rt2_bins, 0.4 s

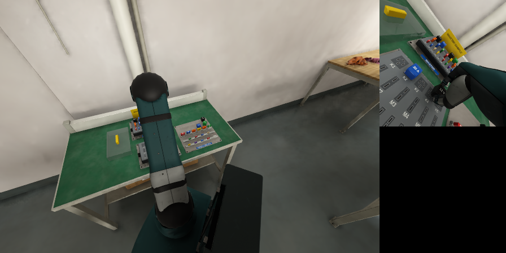R 387 -398 891, -7 -10 -99, 74 -67 1, 13, tips 15 26 124, 15 64 125, 7 45 64. Base. Head -68 46. Camera -30 98 1618, 26 -64 -72, -93 -38 0

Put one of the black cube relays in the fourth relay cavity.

0 129 130 126 123 124 130 255 127 129 127 128 128 128 128 128 127 128 128 128 128 128
